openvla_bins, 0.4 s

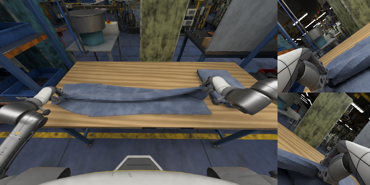R 389 -30 565, 0 20 98, -1 -98 20, 0, tips 17 40 134, 25 54 136, 7 54 136, -11 52 132. L -490 22 602, 0 20 98, 0 98 -20, 0, tips 18 -44 133, 26 -56 136, 5 -53 135, -11 -51 132. Base. Head 0 49. Camera 525, 0 -66 -75

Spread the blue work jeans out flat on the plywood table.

128 98 147 128 128 128 0 128 128 128 128 128 128 128 128 128 128 128 128 128 128 128 128 128 128 0 128 128 128 128 128 128 128 128 128 128 128 128 128 128 128 128 128
